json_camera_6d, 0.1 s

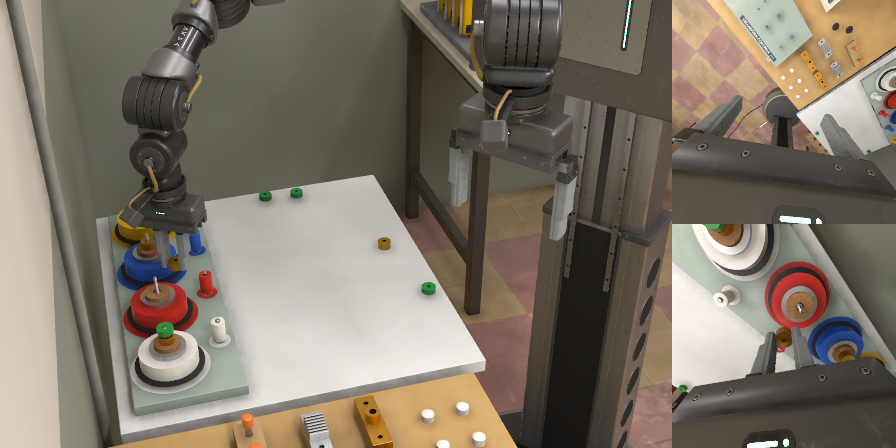R -264 60 1603, 3 84 55, -96 -13 25, 22. L 187 -16 1067, 3 84 54, -80 -31 51, 110. Base. Camera 1041, -3 -84 -54
{"right": {"position": [-0.264, 0.060, 1.603], "rotation": [-0.280, 0.532, -0.800, -0.960, -0.128, 0.251], "gripper": 0.022}, "left": {"position": [0.187, -0.016, 1.067], "rotation": [-0.596, 0.450, -0.665, -0.802, -0.308, 0.512], "gripper": 0.110}, "base": [0.000, 0.000, 0.000]}

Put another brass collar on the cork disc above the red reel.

{"right": {"position": [-0.293, 0.066, 1.595], "rotation": [-0.280, 0.530, -0.800, -0.960, -0.135, 0.247], "gripper": 0.014}, "left": {"position": [0.188, -0.015, 1.067], "rotation": [-0.596, 0.450, -0.665, -0.802, -0.308, 0.511], "gripper": 0.110}, "base": [0.000, 0.000, 0.000]}
